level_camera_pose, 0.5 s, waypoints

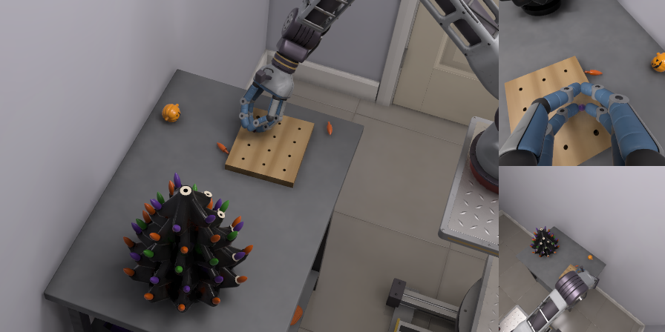R 74 1489 1269, -42 76 -49, -76 1 65, 0, tips 18 -7 147, 18 5 147, -18 12 147, -18 -13 147. Camera 1545, 4 79 61, 100 -4 0
R518872567458576451424501565000t500500500i500500500m500500500r500500500

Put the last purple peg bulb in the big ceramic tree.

R516857560467577445410493543000t500504498i500493497m500493498r500507498
